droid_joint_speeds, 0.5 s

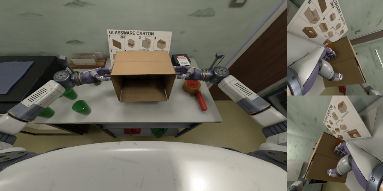R joints 30 58 -37 98 145 -55 25, 482 -161 199, -43 89 12, 83 45 -33, 69, tips 15 5 125, 22 88 125, 4 90 125, -13 89 122, -27 88 110. L joints 21 61 -31 104 144 -49 25, 470 167 200, -35 -93 12, -87 37 33, 70, tips 15 -5 125, 22 -89 125, 4 -91 125, -12 -89 122, -28 -90 108. Torso joints 698. Base. Head 0 57. Camera 120 0 556, 54 0 -84, 0 -100 0

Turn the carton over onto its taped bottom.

[0.08, 0.18, -0.18, 0.18, -0.07, 0.25, 0.67, 0.25, 0.000, 0.000, 0.000, 0.000, 0.000, 0.000, 0.002, -0.004, 0.001, 0.000, 0.000, 0.000, 0.000, 0.000, 0.000, 0.13, 0.15, -0.21, 0.11, -0.07, 0.20, 0.66, 0.25, 0.000, 0.000, 0.000, 0.000, 0.000, 0.000, 0.002, 0.004, -0.001, 0.000, 0.000, 0.000, 0.000, 0.000, 0.000, 0.000, 0.000, 0.000, 0.000, 0.00, 0.00]
